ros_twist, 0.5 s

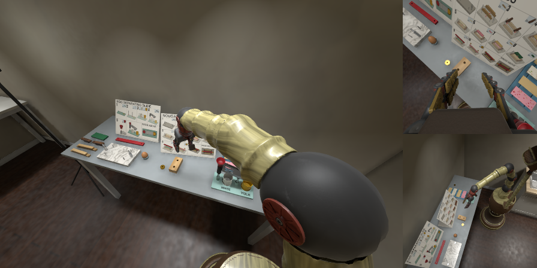R 541 410 256, 31 24 -92, 62 -78 1, 64. Camera 58 212 808, 73 15 -67, 20 -98 0

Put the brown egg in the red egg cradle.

twist: {linear: {x: 0.033, y: 0.232, z: -0.036}, angular: {x: 0.03, y: -0.03, z: 0.21}}
gripper: {position: 0.064}
